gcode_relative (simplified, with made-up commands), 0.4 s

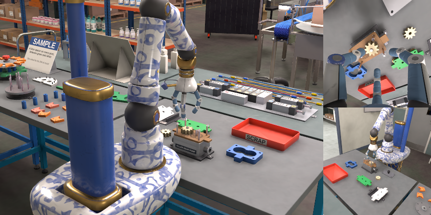R 409 73 166, 0 0 -100, 90 44 0, 61, tips 0 -39 147, 33 20 147, -33 19 147. Base. Camera -877 -813 784, 73 57 -36, 62 -79 1

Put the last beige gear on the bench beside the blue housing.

G91 G1 X-6.5 Y-15.4 Z-37.3 A0.2 B0.0 C4.1 S61.9
